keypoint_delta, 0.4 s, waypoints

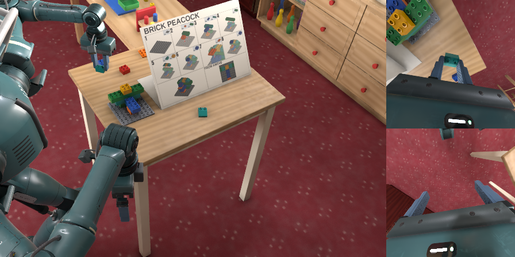R -114 864 564, 0 100 0, -6 0 100, 110. L -278 966 1181, -1 100 1, -96 -1 27, 31. Base. Camera 1077, 4 74 68, 100 -6 0

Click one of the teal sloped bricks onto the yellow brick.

R500500500 L572484443534501499467500499 B500500500
